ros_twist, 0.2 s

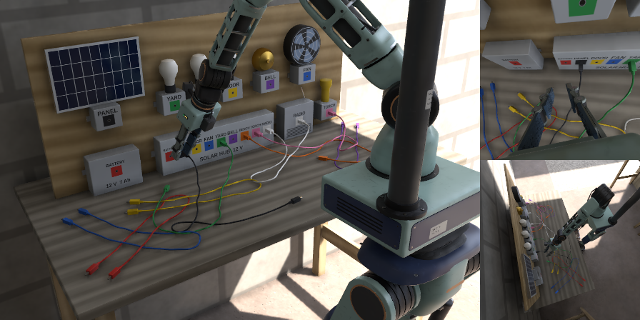R 590 234 118, 49 13 -86, 26 -97 0, 32. Base. Camera -566 803 684, 75 -50 -43, -56 -83 -3

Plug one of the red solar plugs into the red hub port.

twist: {linear: {x: -0.159, y: 0.209, z: -0.004}, angular: {x: -0.02, y: -0.02, z: 1.16}}
gripper: {position: 0.032}
cmd_vel: {linear: {x: 0.000, y: 0.000}, angular: {z: 0.00}}
